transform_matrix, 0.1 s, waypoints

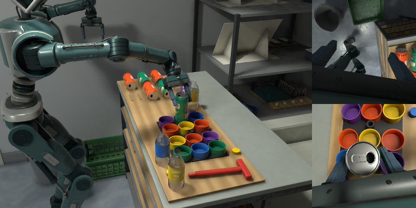R 620 -324 132, 8 -60 -79, -99 -14 1, 67. L 359 429 259, -1 0 -100, 87 -50 -1, 110. Base. Camera 106 -1447 763, 29 84 -46, 94 -34 -2
right matrix: 0.117 -0.990 0.079 0.620 -0.785 -0.142 -0.603 -0.324 0.608 0.008 -0.794 0.132; gripper: 0.067
left matrix: 0.501 0.866 -0.009 0.359 0.866 -0.501 -0.001 0.429 -0.005 -0.008 -1.000 0.259; gripper: 0.110
base: 0.000 0.000 0.000

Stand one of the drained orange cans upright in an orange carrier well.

right matrix: 0.115 -0.990 0.085 0.623 -0.783 -0.143 -0.605 -0.314 0.611 0.003 -0.792 0.162
left matrix: 0.511 0.860 -0.010 0.359 0.860 -0.511 -0.001 0.430 -0.006 -0.009 -1.000 0.260
